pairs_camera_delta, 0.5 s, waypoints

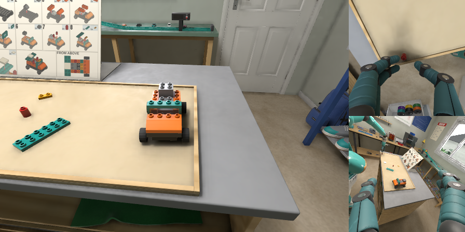R 257 -178 -39, -82 -12 57, 40 -82 41, 126, tips 0 -75 146, 12 74 147, -12 74 147. L -668 4 279, 0 82 58, 91 23 -33, 30, tips 0 24 145, 12 -23 147, -12 -23 147. Base. Head 5 35. Camera 239, 0 -81 -58

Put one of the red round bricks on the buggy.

R: position x=+0 y=+0 z=-1 rotation rx=+0.1 ry=+0.0 rz=+0.0 | L: position x=-3 y=+15 z=+9 rotation rx=-0.6 ry=+0.2 rz=-0.3 grip=-1 thumb thumb_x=+0 thumb_y=+0 thumb_z=+0 index index_x=+0 index_y=+0 index_z=+0 middle middle_x=+0 middle_y=+0 middle_z=+0 | base forward=+0 left=+0 turn_left=+0.0
